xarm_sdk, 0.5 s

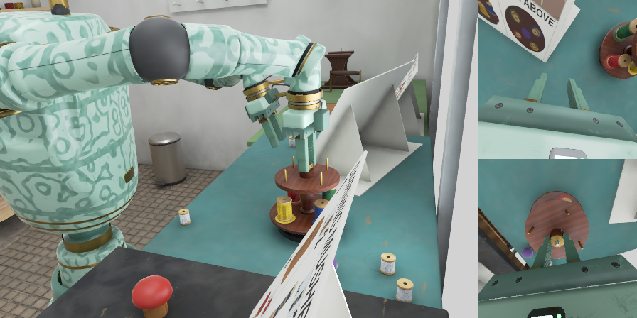R 586 -99 153, 1 1 -100, 46 89 1, 24. L 521 120 131, 32 -9 -94, -26 -97 0, 40. Base. Camera 555 -850 472, -13 92 -37, 99 11 -9
right.set_servo_cartesian([585.8, -99.1, 153.3, 179.3, 0.1, 152.5])
right.set_gripper_position(185)
left.set_servo_cartesian([521.1, 120.2, 131.4, 180.0, -19.4, -14.9])
left.set_gripper_position(309)
base.move(0.0, 0.0, 0.0)

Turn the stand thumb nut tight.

right.set_servo_cartesian([584.1, -98.6, 153.4, 179.8, -0.4, 105.2])
right.set_gripper_position(152)
left.set_servo_cartesian([520.7, 120.2, 131.6, 179.9, -19.4, -14.9])
base.move(0.1, 0.0, 0.0)
